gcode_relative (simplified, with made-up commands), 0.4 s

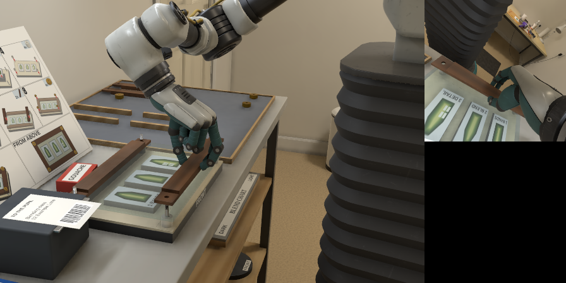R 338 -345 82, -1 0 -100, -17 99 1, 25, tips 15 28 124, 24 68 125, 6 68 125, -10 43 56, -22 42 51. Base. Camera 1085 47 434, -84 -40 -35, -44 90 3

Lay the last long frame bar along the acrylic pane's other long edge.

G91 G1 X0.1 Y1.1 Z-12.0 A0.7 B0.2 C0.5 S10.0
